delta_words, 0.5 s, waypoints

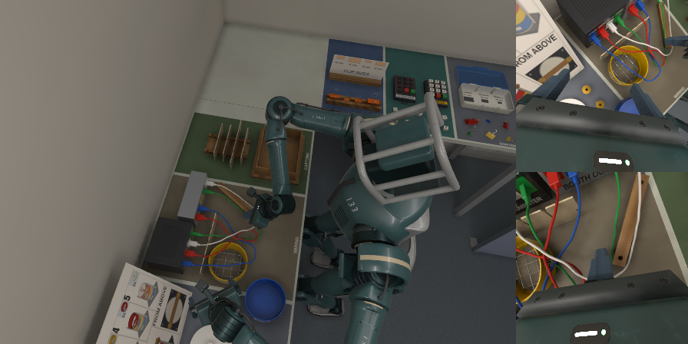R 6 1175 497, -54 82 16, 28 0 96, 0. L -91 1051 208, -28 81 51, 88 1 47, 110. Base. Camera 1221, 3 87 50, 100 -4 0

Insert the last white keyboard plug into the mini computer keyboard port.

R left 18 down 31 away 17 ccw 2 L right 0 B500500500
